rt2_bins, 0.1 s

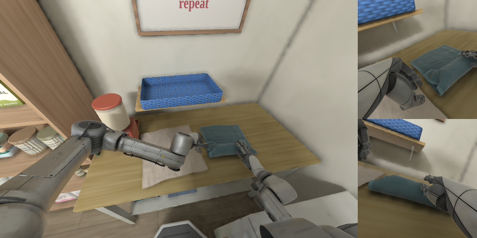R 424 -387 17, 48 28 -83, 87 -20 44, 39, tips 30 105 101, 29 155 105, 5 165 110, -19 156 105. L 486 -177 102, -10 -36 -93, -96 27 0, 20, tips 16 -32 134, 25 -68 136, 7 -69 135, -11 -69 132. Base. Camera 135 -13 674, 72 -9 -69, -13 -99 0

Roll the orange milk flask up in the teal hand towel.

0 133 128 127 128 128 128 158 128 128 128 128 128 128 128 128 128 128 128 128 128 128 128 128 128 128 205 128 128 128 128 128 128 128 128 128 128 128 128 128 128 128
